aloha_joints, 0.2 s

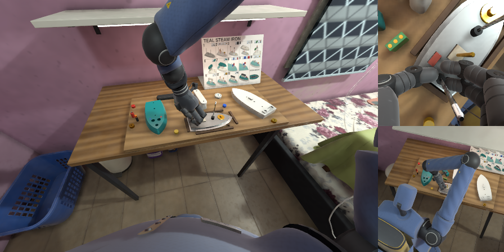R joints 134 5 -120 126 -65 21 -30, 565 -1 48, 14 -28 -95, -64 -76 13, 5, tips 0 -16 160, 15 8 159, -15 16 160. Torso joints 465. Base. Head 3 48. Camera 134 1 479, 67 3 -74, 5 -100 0
[2.331, 0.086, -2.088, 2.193, -1.141, 0.372, -0.530, 0.03, 0.000, -0.016, 0.160, 0.015, 0.008, 0.159, -0.015, 0.016, 0.160, 0.465, 0.000, 0.000, 0.000, 0.045, 0.837]

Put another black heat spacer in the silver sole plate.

[2.331, 0.086, -2.088, 2.194, -1.141, 0.373, -0.530, 0.08, 0.000, -0.020, 0.160, 0.015, 0.013, 0.159, -0.015, 0.020, 0.160, 0.465, 0.000, 0.000, 0.000, 0.045, 0.836]
